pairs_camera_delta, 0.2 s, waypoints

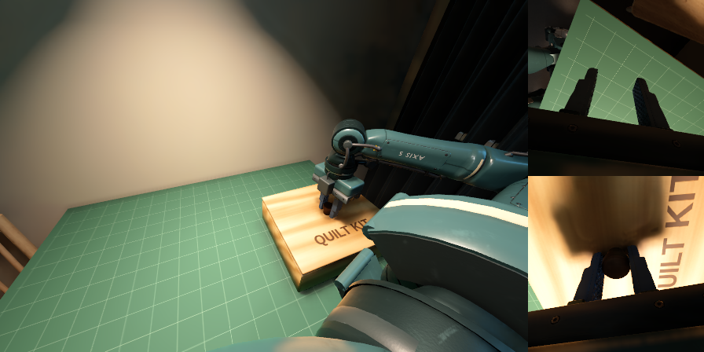R 177 90 484, 1 82 57, 49 50 -72, 29. L -476 250 147, 0 82 57, -62 -44 65, 44. Base. Head -38 35. Camera 1256, 0 -82 -57

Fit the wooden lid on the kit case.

R: position x=+0 y=+2 z=+1 grip=-28 | L: position x=+0 y=+0 z=+0 | base forward=+0 left=+0 turn_left=+0.0 | head pan=+0.1 tilt=+0.0
